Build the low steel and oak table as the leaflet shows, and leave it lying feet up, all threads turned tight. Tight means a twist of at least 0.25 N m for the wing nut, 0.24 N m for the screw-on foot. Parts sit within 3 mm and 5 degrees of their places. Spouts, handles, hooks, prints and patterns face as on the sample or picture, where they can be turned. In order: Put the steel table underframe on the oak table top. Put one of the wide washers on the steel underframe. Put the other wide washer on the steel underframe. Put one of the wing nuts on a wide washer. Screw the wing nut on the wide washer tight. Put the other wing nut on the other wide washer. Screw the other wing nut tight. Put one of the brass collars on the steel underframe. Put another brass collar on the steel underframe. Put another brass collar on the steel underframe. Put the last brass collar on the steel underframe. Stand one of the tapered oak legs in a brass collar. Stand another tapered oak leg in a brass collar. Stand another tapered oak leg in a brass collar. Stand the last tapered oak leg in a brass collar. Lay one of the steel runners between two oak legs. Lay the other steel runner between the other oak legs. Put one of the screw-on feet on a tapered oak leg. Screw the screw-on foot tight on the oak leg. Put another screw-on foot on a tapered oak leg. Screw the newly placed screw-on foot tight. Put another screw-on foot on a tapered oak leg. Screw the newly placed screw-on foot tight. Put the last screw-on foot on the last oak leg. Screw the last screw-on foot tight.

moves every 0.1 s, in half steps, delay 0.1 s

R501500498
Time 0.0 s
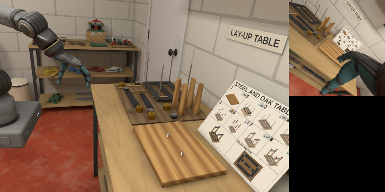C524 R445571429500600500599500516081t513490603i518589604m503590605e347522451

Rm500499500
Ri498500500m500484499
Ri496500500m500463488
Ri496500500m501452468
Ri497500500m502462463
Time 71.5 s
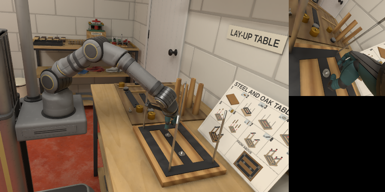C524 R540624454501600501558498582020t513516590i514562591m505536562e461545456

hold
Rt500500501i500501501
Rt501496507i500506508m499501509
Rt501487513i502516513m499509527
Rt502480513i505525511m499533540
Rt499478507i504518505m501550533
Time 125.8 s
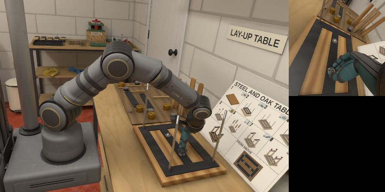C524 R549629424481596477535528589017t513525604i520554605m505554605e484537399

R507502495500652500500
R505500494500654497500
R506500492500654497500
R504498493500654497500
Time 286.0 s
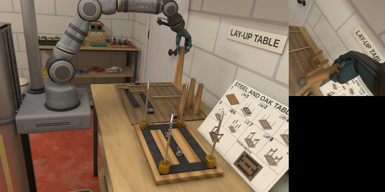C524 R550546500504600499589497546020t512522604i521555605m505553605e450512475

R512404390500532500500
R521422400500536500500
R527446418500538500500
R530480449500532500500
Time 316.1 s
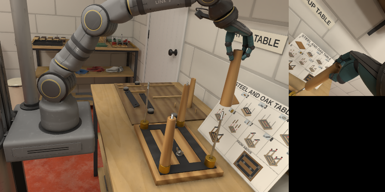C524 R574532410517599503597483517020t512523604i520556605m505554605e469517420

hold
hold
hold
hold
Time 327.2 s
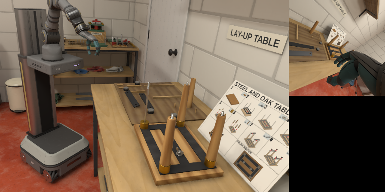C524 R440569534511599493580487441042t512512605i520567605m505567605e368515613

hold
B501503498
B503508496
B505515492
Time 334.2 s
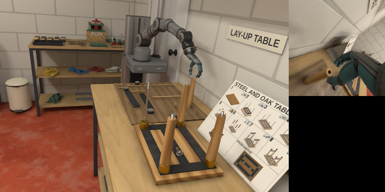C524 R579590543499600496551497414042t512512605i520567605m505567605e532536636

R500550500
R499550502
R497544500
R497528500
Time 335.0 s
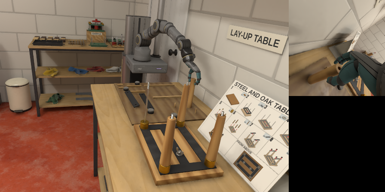C524 R579600543499600496551497414042t512512605i520567605m505567605e532538635

Ri500495500
Rt500505500i500495500m500495500
Rt500504500i500495500m500495500
Rt500504500i500495500
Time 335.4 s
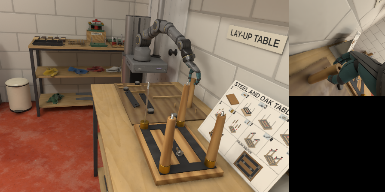C524 R579600543499600496551497414030t513518605i520561605m505561605e532538635

Rt500504500i500495500m501495500
Rt500505500i500495500m501495500
Rt500500499i500499500
Rt500504499i500497499m500499499
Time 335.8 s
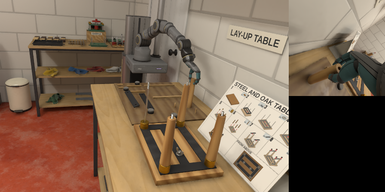C524 R579600543499600496551497414023t512521605i520557606m506556605e532538635

Rt501513497i499494498m499496498
Rt502521494i499491497m499493497
hold
Rt502519494i498490497m500492497
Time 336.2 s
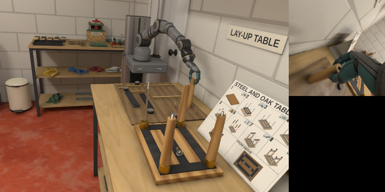C524 R579600543499600496551497414021t512523604i521556605m505556605e532538635

Ri498489497m500491497
Rt502519494
hold
hold
R500482500t503521493i498489497m500491496
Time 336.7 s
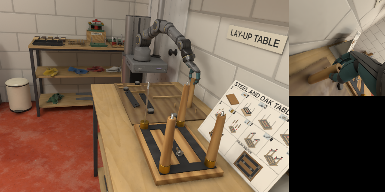C524 R579600543499600496551497414020t512523604i521556605m505556605e532538635

R500464500
R500442500
R496428502500498500500
R490418512500492500500
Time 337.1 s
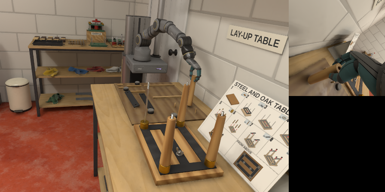C524 R580593543499600496552497414020t513523604i521556605m505556605e532537636

R481412526500484500500
R467408548500474500500
R455406566500468500500
R441404579500464500500
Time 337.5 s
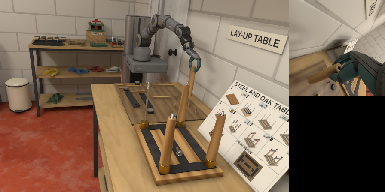C524 R576579548500600496561497421020t513523604i521556605m505556605e526528641

R438404586500462500500
R435406589502462501500
R435408589502462501500
R434410591503462500500
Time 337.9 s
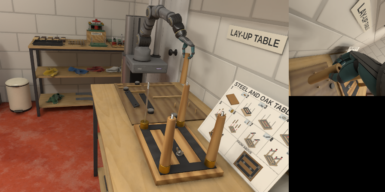C524 R566565562500600496575497434020t513523604i521556605m505556605e516516652

R434410591501462498500
R434410591501462498500
R434410591500462500500
R432410590502462501500
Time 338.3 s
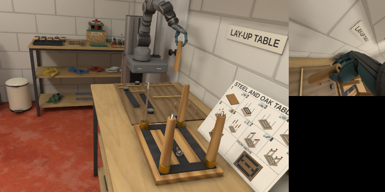C524 R556551576502600496587497451020t513523604i521556605m505556605e510510663

R431412591503462500500
R431414591503460500500
R433418592503460500500
R437430588503462500500
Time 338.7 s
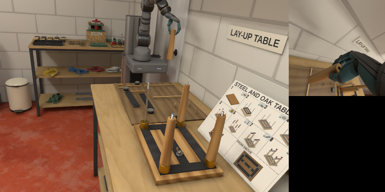C524 R545538590502600496595497470020t513523604i521556605m505556605e507507672

R441444579502464501500
R456470562502472501500
R470492542500480500500
R483504523501488498500
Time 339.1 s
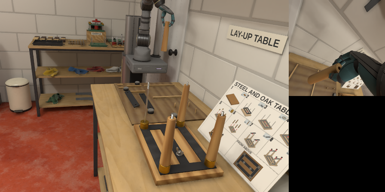C524 R538531601502600497599497486020t513523604i521556605m505556605e506506678

R492506509
hold
hold
R498500499502500501500
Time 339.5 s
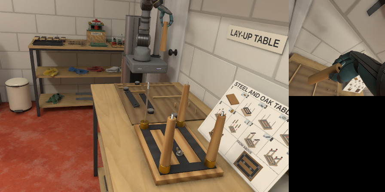C524 R537532602503600497599497489020t513523604i521556605m505556605e506506679

hold
hold
hold
B499497502
B497492505
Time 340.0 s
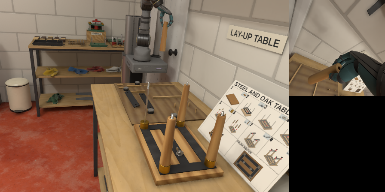C524 R537532603503600498599497489020t513523604i521556605m505556605e506506679

B495486509
B492479514
B490473518
B488467522
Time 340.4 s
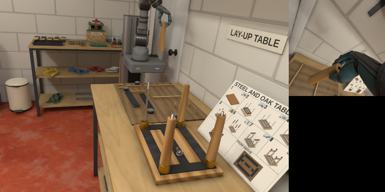C524 R533532604502600498600497492020t513523604i521556605m505556605e498506680

B487462525
B485457528
B483452532
B481447535
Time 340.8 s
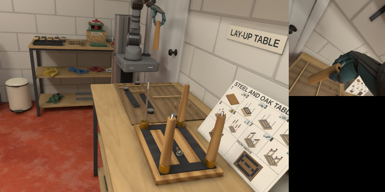C524 R523532608503600498600497499020t513523604i521556605m505556605e481506680

B480443538
B479440540
B478436542
B478433543
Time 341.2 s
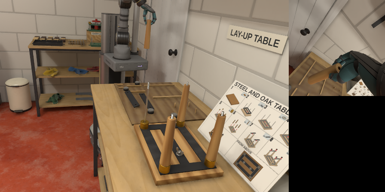C524 R507532612503600498599497511020t513523604i521556605m505556605e457506680

B477431545
B476430547
Rt501521493i498488496 B476429547
B476428547
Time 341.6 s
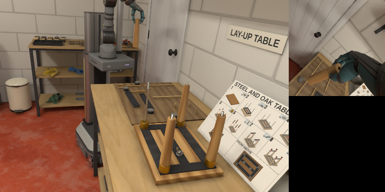C524 R488532615503600499597497524020t513523604i521556605m505556605e430506675

B476428547
B476428548
B476429547
B477431546
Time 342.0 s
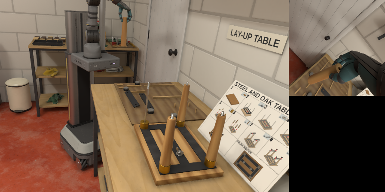C524 R468532615503600499593497537020t512523604i521555605m505556605e402506666

B477433544
B478436542
B479439540
B481443538
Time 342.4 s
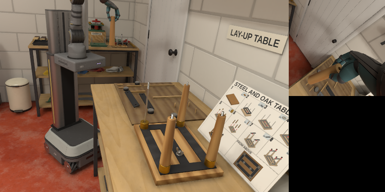C524 R450532612503600500588497548020t512523604i521555605m505556605e379506655

B482447535
Rt503521493 B483452532
B484456529
B486461525
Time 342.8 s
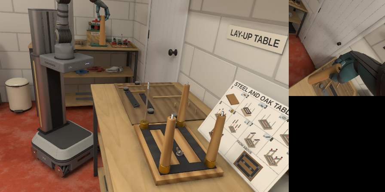C524 R436532609503600500582497557020t512523604i521555605m505556605e362506645

B488467522
B490473518
B492479514
B495485510
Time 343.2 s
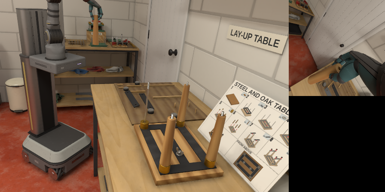C524 R428532606504600500579497562020t512523604i521555605m505556605e352506638

B497491506
hold
B501497502
Rt504521493 B504493504
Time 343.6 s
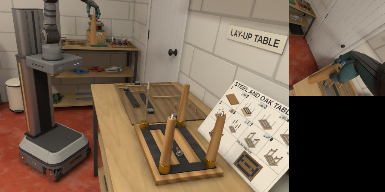C524 R426532605503600500578497563020t512523604i521555605m505556605e350506636

B506488507
B508483509
B511478511
B514474514
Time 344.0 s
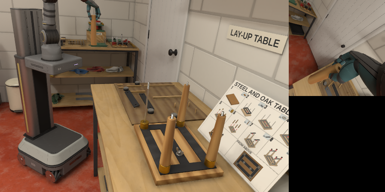C524 R427532601503600500576497565020t513523604i521555605m505555605e350506629

B516470516
B517466519
B519462521
B522458523
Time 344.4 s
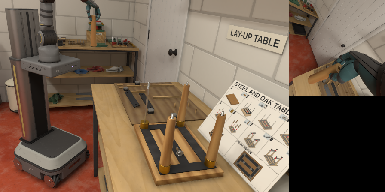C524 R429532591503600500573497568020t513523604i521555605m505555605e351506615

B524454525
B526451527
B528448528
B530445530
